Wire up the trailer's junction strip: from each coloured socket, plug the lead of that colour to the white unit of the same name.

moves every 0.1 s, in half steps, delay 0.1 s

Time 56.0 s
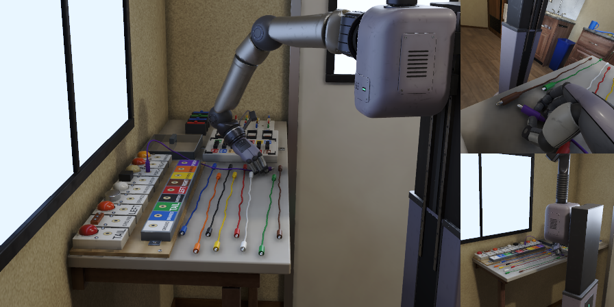C515 R526635678549586515530500405003t515527590i515548591m505536562r492534555e527538667

R503476499i502491495m500500497
R503448497m500500497r500500498
R497410497507500504500t500507497i500493497r500500498e514406509
R489384494517502512500t501506498i498495498m500500497r500500498e523366501
R479384493532504524500t502507497i498494497r500500498e526346486
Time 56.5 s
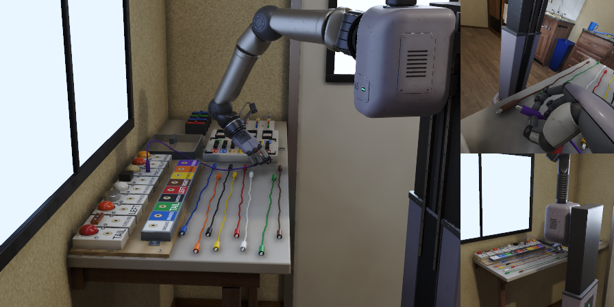C515 R526627678548586517530502405001t514528590i517547591m506537557r492534552e528532669

R471398492547508535500t502508497i501493496m500500497r500500498
R465422492557510544500t501509496i501492495r500500498
R460444493562510548500t501510495i501491494r500501498
R458462492564510549500m500501499
R458476492564510549500i502491495m500501499
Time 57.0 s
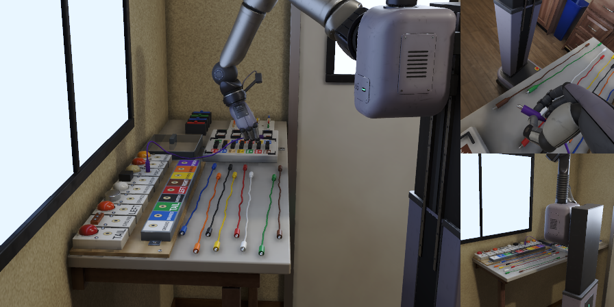C515 R519611677527586543520539410001t514529590i515547591m506537554r492534549e532503663

R454482491563510551500t501507497i501493497r500501499
R453486490562512555500t501504498i501496498m500501499
R448488491559512558500
R442490489553510562500r499501499
R434488488540508568500
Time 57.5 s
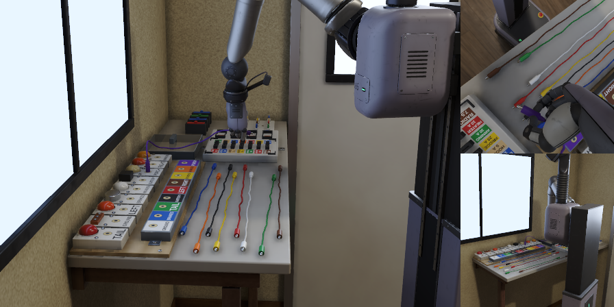C515 R510607677507569572497572431002t514528590i516547591m506538553r492535547e526492642

R428486488529506575500
R424484489512504578500e497504501
R421484490495498578500e518498561
R423482491478492577500t500505498e546496621
R427484490467488573500t501506497i501494497e568506656
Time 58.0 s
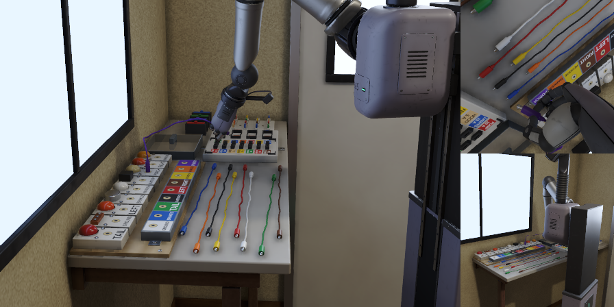C515 R494604675479553582454569444002t514528590i516547591m506538552r491536547e522493632

R432486490459484571500t501508497i501493496
R434488490456482568500t501509496i501492495
R435496493456482568500i501491495
R432510494458482568500t501510495
R438534496463484559500
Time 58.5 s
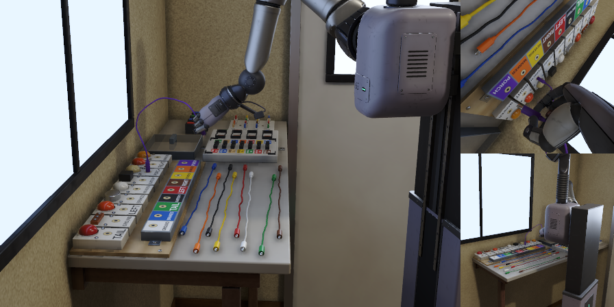C515 R479602673446555563438525425002t514528590i516547591m506538552r491536547e536497662

R445560500471488547500e552654596
R459574507483492532500e542646569
R475576513e530622544
R487556513e520580523
Re513546513
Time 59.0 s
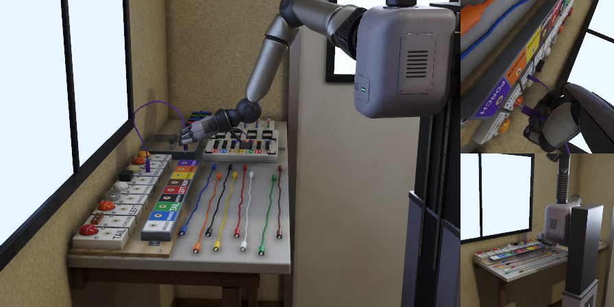C515 R469614673428548550441496419001t514529590i516547591m506538552r491536547e545523680

Rt501509496
Rt501505498i501495498
Rt501504498i501496498
hold
hold
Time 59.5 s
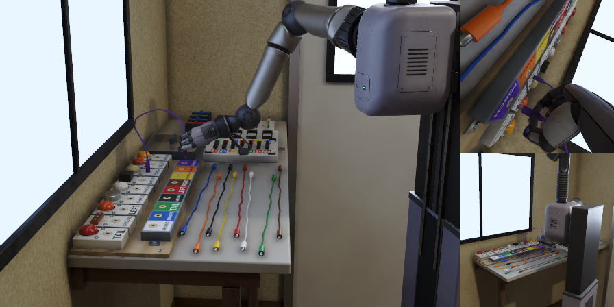C515 R469617674428547550441496419002t514528590i516547591m506538552r491536547e547529682

Rt500504498
R501502498
R500510500497500503500
R500516500494500506500
R500518500e496524499
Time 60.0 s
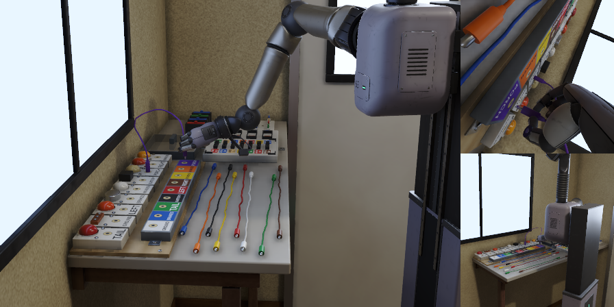C515 R469617674428547550441496419002t514528590i516547591m506538552r491536547e547530682

R501516498
R500512500497500497500
R501508498492500491500
R501506498486498485500
R503506499482498479500
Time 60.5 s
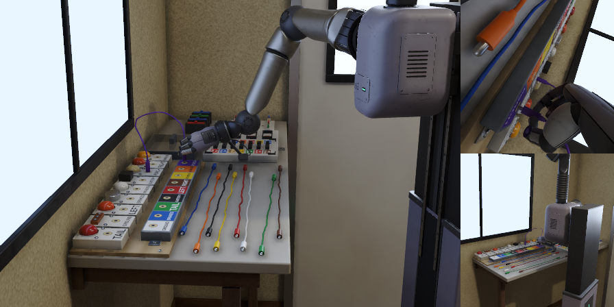C515 R468620674427548549441492420002t514528590i516547591m506538552r491536547e546532681

R502506501479496476500t501506498
R502504501480498477500i501494497
R502504501485498482500t502508497i501493496
Rt503509496i501492495
Rt503510496i502491495
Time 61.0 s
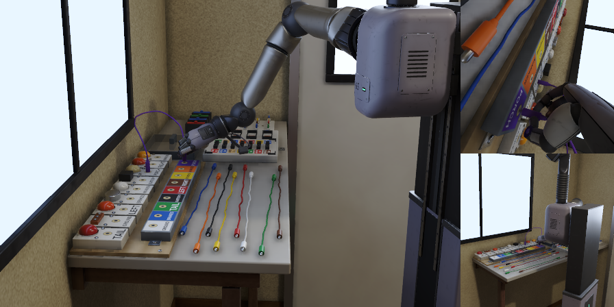C515 R468621674434564540441490420002t513528590i516547591m506538552r491536547e547530682

Ri502490495
R503502499501500498500t503511495
hold
hold
hold
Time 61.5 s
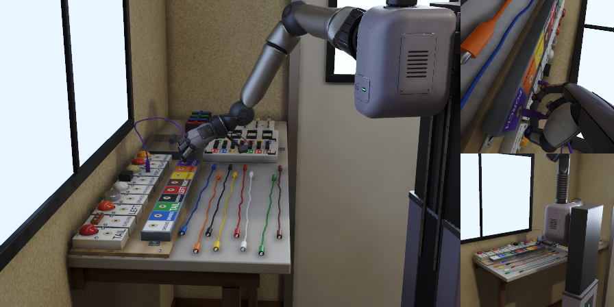C515 R468621674435565539441490420001t513529590i522547592m506538552r491536547e547530682

hold
hold
Rt503509496i495492496
R502502501506500496500t503507497i495494497
R502500501511500493500
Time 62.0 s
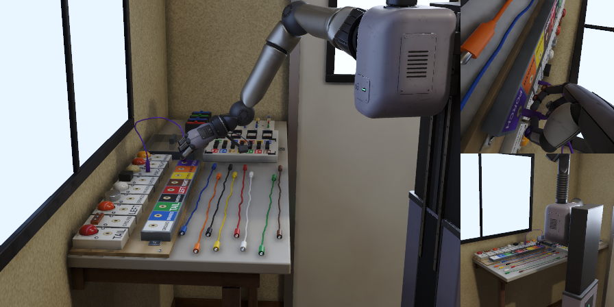C515 R469622674435566539441490420001t513529590i519547593m506538552r491536547e547530682

R498498499514500490500t503505498i499493496
R499498497514500490500t502503499i500495497m500499501
Ri500496498m500499502r501499502
R501498498t501503499m500499503r501499503
Rm500499503
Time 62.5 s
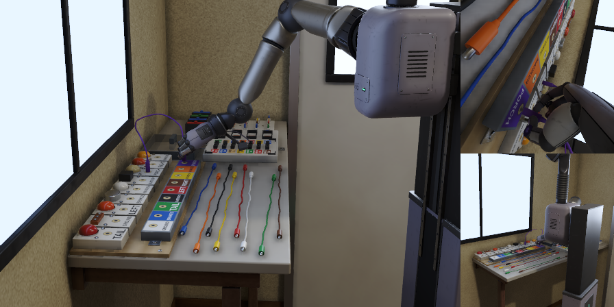C515 R469622674439566544441499419001t514529590i516548593m506537553r491536547e545527680

Rr500499502
hold
hold
hold
hold
